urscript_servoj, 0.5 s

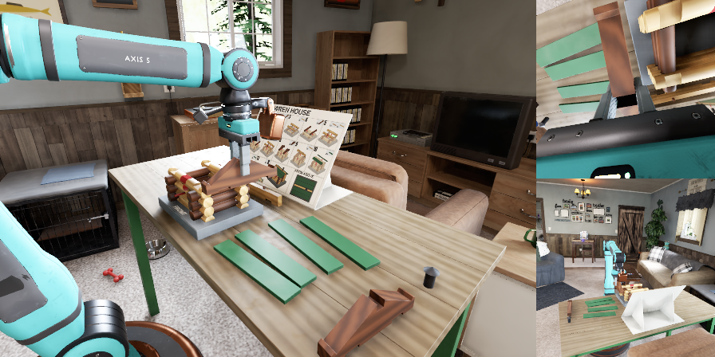R joints 9 -20 117 -1 83 -5, 443 -60 173, 0 -1 -100, 6 100 -1, 28. Camera 77 -614 405, 59 72 -37, 77 -64 -2
servoj([0.1515, -0.3571, 2.0383, -0.0087, 1.4551, -0.0935])
rq_move(190)

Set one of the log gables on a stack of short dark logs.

servoj([-0.1901, -0.3643, 2.0103, -0.0018, 1.4958, 0.2195])
rq_move(204)
